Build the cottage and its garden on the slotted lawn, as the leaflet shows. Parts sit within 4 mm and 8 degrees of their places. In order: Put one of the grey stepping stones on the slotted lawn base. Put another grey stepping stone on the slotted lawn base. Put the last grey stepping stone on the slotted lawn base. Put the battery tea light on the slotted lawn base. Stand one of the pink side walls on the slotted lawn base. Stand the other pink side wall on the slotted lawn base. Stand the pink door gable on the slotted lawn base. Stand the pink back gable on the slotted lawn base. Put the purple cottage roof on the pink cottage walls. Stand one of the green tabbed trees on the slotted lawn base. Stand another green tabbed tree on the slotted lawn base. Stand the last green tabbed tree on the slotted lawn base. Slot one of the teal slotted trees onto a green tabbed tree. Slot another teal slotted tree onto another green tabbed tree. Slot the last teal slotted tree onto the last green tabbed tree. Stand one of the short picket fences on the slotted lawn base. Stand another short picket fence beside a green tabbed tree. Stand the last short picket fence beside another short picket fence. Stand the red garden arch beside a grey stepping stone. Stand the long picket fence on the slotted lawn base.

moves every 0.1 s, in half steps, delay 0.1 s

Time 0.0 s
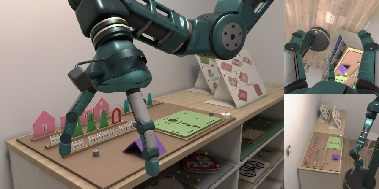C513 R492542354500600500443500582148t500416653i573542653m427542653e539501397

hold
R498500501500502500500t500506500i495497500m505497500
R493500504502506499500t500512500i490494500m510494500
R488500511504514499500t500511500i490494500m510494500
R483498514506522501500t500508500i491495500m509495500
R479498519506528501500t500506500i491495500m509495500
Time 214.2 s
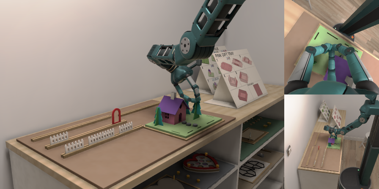C513 R556568531551579465438505421002t500487654i506504652m493504652e544511479

Rt500499499i501501499m498501500
Rt500498499i502501499m497502500
Rt500492499i509505500m490506501
Rt500489499i512507501m485509501
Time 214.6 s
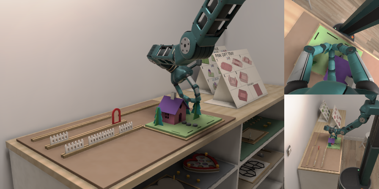C513 R556568531551579465438505421007t500484653i509505652m492505651e544511479

Rt500494500m483510502
Rm483510503
Rt500501500m497502501
Rm503498500
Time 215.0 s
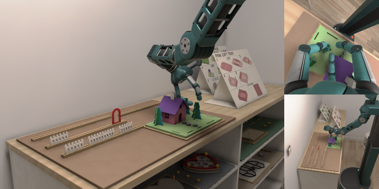C513 R556568531551579465438505421034t500476653i520511653m475514653e544511479

Rm505497500
hold
hold
R500484500
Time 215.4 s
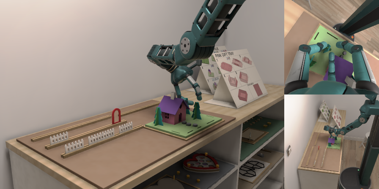C513 R556568531551579465438505421030t500477652i520512653m479512653e544511479

R500468500
R499452498
R496440498500498500500
R482444491499492503500
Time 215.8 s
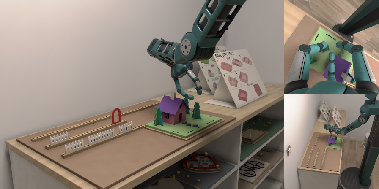C513 R555560531551579465439505421030t500477652i520512653m480512653e545512478

R462458480498486508500t500503500i498499500m503499500
R440468468498480511500t500503499i496498498m504498498
R423472460497474514500t500508497i489494495m510494495
R411476454497470517500t500502499i497498499m502499499
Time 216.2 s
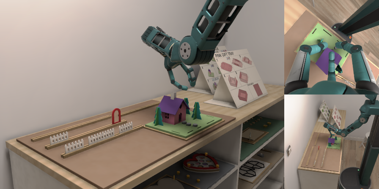C513 R546551526549582471448501414024t500479652i517510652m483510651e543514474

R404480451498468518500t500505499i494496498m506497498
R402484448497468521500t500497502i505503503m496502503
R402488448497468521500
R403492449497466521500i505503502
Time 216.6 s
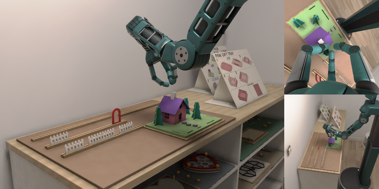C513 R525547516543588481471494405017t500482652i514508651m486508651e538517465

R403494449496466519500
R402496451498468518500
R402498451499468520500
R402502451497466521500
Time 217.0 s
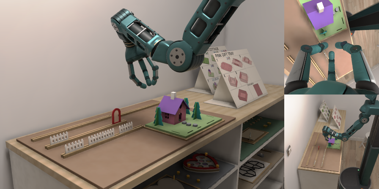C513 R503546506534593490496490401023t500480652i518510652m483510652e532517459

R404504451497466521500
R403506452497466521500
R402508451497468521500
R402512451497468521500
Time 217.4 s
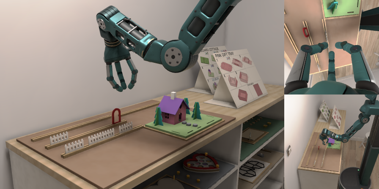C513 R482548496522597496523490403023t500480652i518510652m483510652e528516453

R404516451497466521500
R404520451497466521500
R404524451497466521500
R405530453497468521500
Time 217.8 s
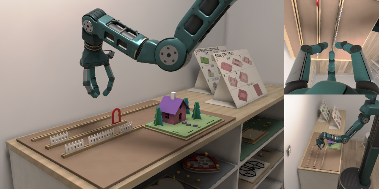C513 R461551485508600498547494412023t500480652i518510652m483510652e523515449

R408538456499468520500
R412548458499470520500
R418556461499472520500
R437566470498478516500
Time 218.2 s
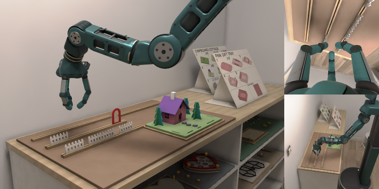C513 R441560476495600497567501426023t500480652i518510652m483510652e518512446

R457568479499484510500
R477560491500492507500
R492546498
R498528501
